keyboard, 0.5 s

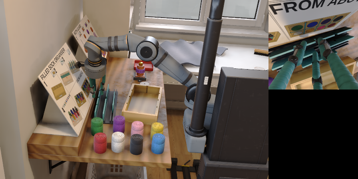R -148 742 1440, 0 94 34, -49 -29 82, 36. Base. Camera 839, 2 45 89, 100 -6 0

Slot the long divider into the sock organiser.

> d4 f24 x8
